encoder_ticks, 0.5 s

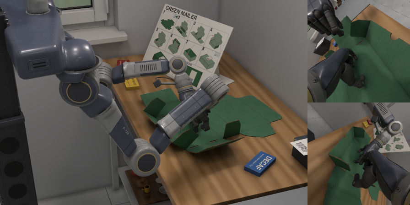R joints 18 36 -20 86 51 -103 -76, 506 -130 890, 19 0 -98, -2 100 0, 20, tips 17 21 107, 17 69 107, 6 45 71, -10 41 62, -21 40 57. L joints 5 43 -36 61 57 -79 -64, 526 -16 808, 2 -2 -100, -3 100 -2, 38, tips 15 -11 114, 15 -85 116, 6 -44 74, -10 -40 66, -21 -39 60. Torso joints 566. Base. Camera -191 -1319 1769, 35 79 -50, 91 -41 0
2258,2459,1823,3022,2624,879,1179,20,17,21,107,17,69,107,6,45,71,-10,41,62,-21,40,57,2103,2539,1644,2741,2696,1150,1323,38,15,-11,114,15,-85,116,6,-44,74,-10,-40,66,-21,-39,60,566,0,0,2048

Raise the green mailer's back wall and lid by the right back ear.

2207,2589,1835,2791,2622,1051,1047,21,16,22,106,16,73,107,6,43,74,-10,40,65,-21,40,58,2100,2534,1639,2728,2691,1151,1316,41,14,-8,115,18,-84,118,6,-44,74,-10,-40,66,-21,-39,60,565,0,0,2048
